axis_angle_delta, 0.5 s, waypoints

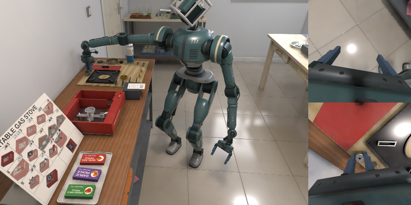R 306 -767 824, -1 0 -100, 7 100 0, 25. L 224 370 359, 51 -17 -84, -35 -94 -2, 110. Base. Camera 1513 645 1618, -71 -46 -53, -54 84 -1

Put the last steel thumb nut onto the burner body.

right position: 1.1 1.9 4.0; rotation: 0.00 0.01 1.00 6.3; gripper: 0.0
left position: 0.0 0.0 0.0
base: 0.0 0.0 0.0
